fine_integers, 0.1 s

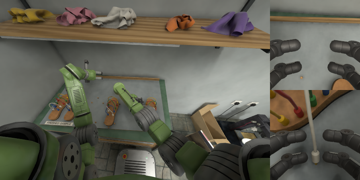R 474 -16 35, -15 -65 -75, -92 37 -15, 21, tips 18 -19 131, 18 18 131, -18 19 131, -18 -19 130. L 600 334 257, 71 0 -71, 0 -100 0, 38, tips 18 27 131, 18 -27 131, -18 -27 130, -18 28 131. Base. Camera 110 7 727, 62 4 -78, 6 -100 0
47439,-1575,3523,13590,-21464,6876,2086,1824,-1852,13092,1842,1833,13051,-1842,1859,13060,-1842,-1895,13013,60043,33427,25682,28999,42,11979,3831,1823,2711,13096,1842,-2720,13073,-1842,-2727,13021,-1842,2754,13099,0,0,0

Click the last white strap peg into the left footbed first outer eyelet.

47364,-1794,3350,13606,-21471,6912,2102,1823,-1845,13089,1842,1824,13058,-1842,1850,13067,-1842,-1885,13019,59985,33390,25729,28997,42,11981,3853,1823,2716,13095,1842,-2784,13060,-1842,-2740,13019,-1842,2823,13089,-11,-3,4
